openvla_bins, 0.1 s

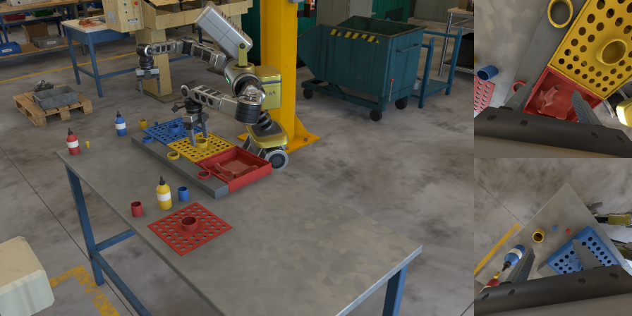R -436 -335 2166, 4 88 47, 99 -12 12, 75. L -153 -77 1756, 13 90 41, 52 -41 75, 75. Base. Camera 904, -4 -88 -47

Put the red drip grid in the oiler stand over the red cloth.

128 128 128 128 128 128 174 130 136 112 129 117 124 175 128 128 128
